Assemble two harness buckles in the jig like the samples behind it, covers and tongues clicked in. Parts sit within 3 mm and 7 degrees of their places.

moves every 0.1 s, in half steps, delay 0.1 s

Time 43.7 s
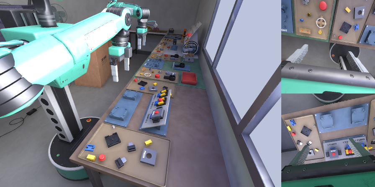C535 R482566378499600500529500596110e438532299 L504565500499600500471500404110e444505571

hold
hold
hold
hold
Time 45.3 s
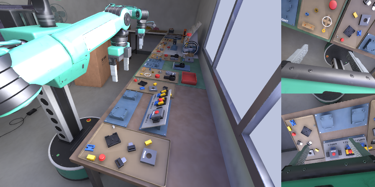C535 R482566378499600500529500596110e437532299 L504568509500600496496496400110e437513578

L492518529492470503500e483540521
L492522527492468503500e485548521
L492528523492466505500e489550519
L491532515492468507500e495554516
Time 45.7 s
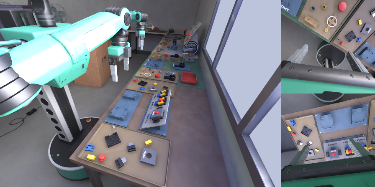C535 R482566379499600500529500596110e437532299 L503573515499599489521490403110e433524583

L493532509492468507500e499558514
L494534500492468507500e507562510
L495536492493470509500e513564507
L495538482493472511500e520574505
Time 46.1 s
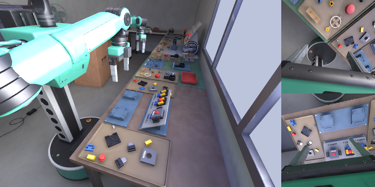C535 R482566378499600500529500596110e437532299 L502581516497598483543486411110e433536585

L498538472493474511500e528574500
L502534464495476508500e536570494
L501530458497478508500e541568489
L501526452499480508500e549562483
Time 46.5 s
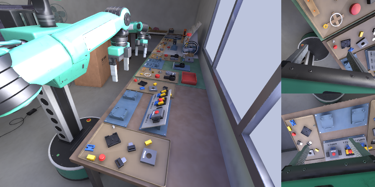C535 R482566378499600500529500596110e437532299 L503589509493597478560486421110e440550584

L504522446501482508500e555548478
L506518443503484508500e558540472
L506514439504484506500e562532468
L504510438506486504500e560526466
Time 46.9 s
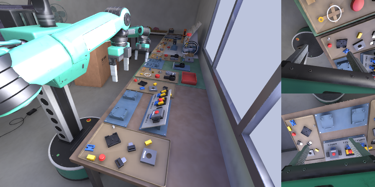C535 R482566378499600500529500596110e437532299 L504593497491597478570491430110e451558579

L502504442506488504500e559518462
L502500444508488501500e556506466
L504498448510488499500e556496464
L505494452510490497500e553496460
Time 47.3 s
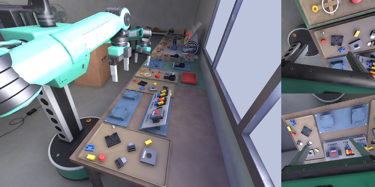C535 R482566378499600500529500596110e437532299 L506594485491598484577496436110e463560572

L503492456510492497500e549492460
L501492460512492495500e544484467
L501492464512492495500e540480469
L502490470510492495500e536480467
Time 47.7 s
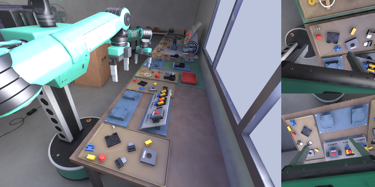C535 R482566378499600500529500596110e437532299 L507593477494599491581499441110e473557564

L500490474510494495500e532482470
L500490478508494493500e524482476
L501492482508494493500e521484481
L499492488506496496500e517484483
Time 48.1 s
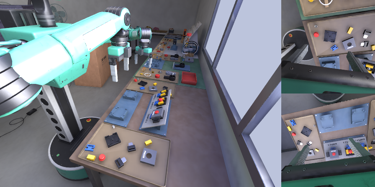C535 R482566378499600500529500596110e437532299 L508591472498600498583500445110e478553560

L499494490504498498500e511492489
L499494492502498498500e509492491
Le505496492
hold
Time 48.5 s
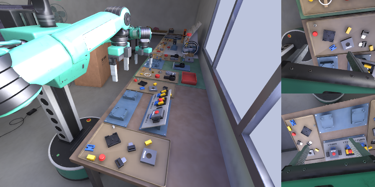C535 R482566378499600500529500596110e437532299 L508591471500600500584500446110e480551558

hold
L498498500
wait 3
L496496498
hold
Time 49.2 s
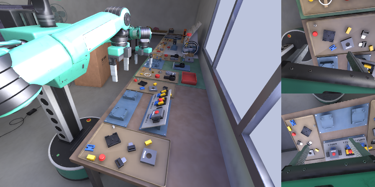C535 R482566378499600500529500596110e437532299 L508591471500600500584500446110e479551558

L496496498
hold
hold
R495508488500502500464e489492493 L498504500502500500464
R492522476500506500500e475484482 L498512500
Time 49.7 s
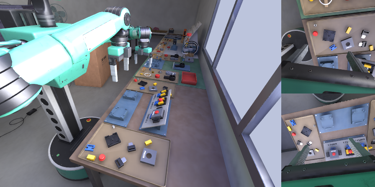C535 R482566378499600500529500596110e436531299 L507591471500600500584500446110e480551558

R487538461500514500500 L498520498
R484550445500520500500 L498526498
R481564433500528500500 L500536500
R479572425500534500500 L500544500
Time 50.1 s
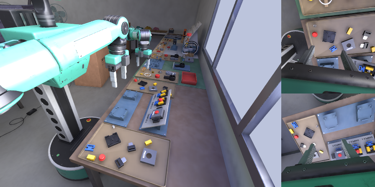C535 R480575369499600500540500592074e428535290 L508596471500600500584500446074e479553558

R479578423500540498500 L500552500
R479578423500542498500e435538458 L498556500500500498500
R481580429500544500500e439536464 L498558500
R481586435500542500500e446542472 L498560500
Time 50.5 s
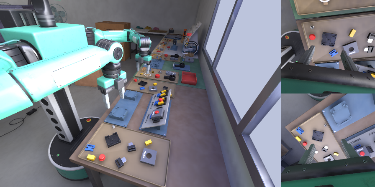C535 R476592353500600500565500576074e414544281 L508608471500600500584500446074e479557559

R484592441500540500500e452554475 L500554500
R486594449498536500500e459550483 L500546500
R490588465498528500500 L500536500
R493578480500520498500 L498530500
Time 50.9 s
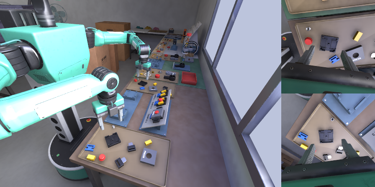C535 R473613341499600500584501555074e405553277 L508619471500600500584500446074e478561558

R495558492500512498500 L498522500
R498536498500506500500 L498514502
R498516500 L498506502
R498504500
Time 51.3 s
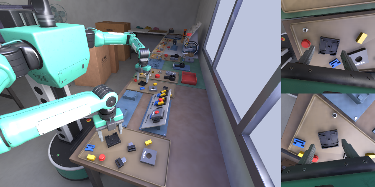C535 R473624339499600500588500548074e404557277 L508623471500600500584500446074e478562558

hold
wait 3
R498496502
hold
hold
